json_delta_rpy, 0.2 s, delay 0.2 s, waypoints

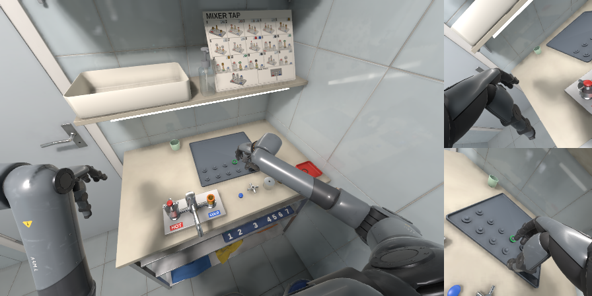R 598 -254 118, 3 2 -100, 99 16 4, 45, tips 17 16 124, 26 78 125, 6 78 125, -13 40 66. L 468 266 272, 0 0 -100, -100 0 0, 96, tips 17 13 122, 29 -106 123, 6 -107 125, -18 -107 121. Base. Camera 130 -22 682, 71 -19 -68, -26 -96 0

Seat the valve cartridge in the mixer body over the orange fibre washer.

{"right": {"position": {"x": 39.5, "y": -64.1, "z": -7.9}, "rotation": {"roll": -0.4, "pitch": 0.5, "yaw": -0.6}, "grip": 0.48, "thumb": {"thumb_x": 0.1, "thumb_y": 0.1, "thumb_z": 0.0}, "index": {"index_x": 0.0, "index_y": 0.1, "index_z": 0.0}, "middle": {"middle_x": 0.0, "middle_y": 0.1, "middle_z": 0.0}, "ring": {"ring_x": -0.2, "ring_y": 0.1, "ring_z": -0.7}}, "left": {"position": {"x": -0.3, "y": 0.2, "z": -0.3}, "rotation": {"roll": 0.2, "pitch": -0.1, "yaw": 0.0}}}
